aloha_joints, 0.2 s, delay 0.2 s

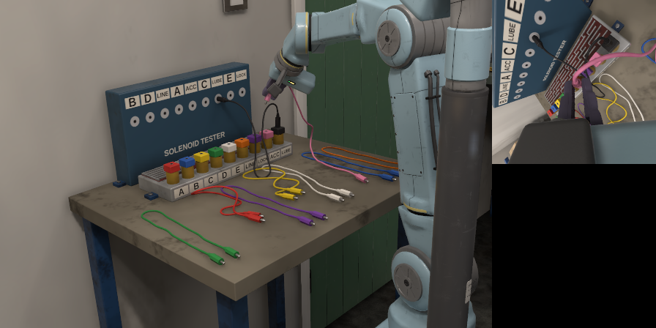R joints 16 6 -4 96 9 46 2, 570 -130 185, 67 0 -74, -52 -71 -47, 11. Torso joints 296. Camera -374 836 504, 69 -64 -34, -70 -72 -5
[0.273, 0.099, -0.062, 1.679, 0.153, 0.804, 0.041, 0.15, 0.296]

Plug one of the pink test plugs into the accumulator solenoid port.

[0.380, 0.168, 0.034, 1.691, 0.276, 0.689, -0.688, 0.02, 0.296]
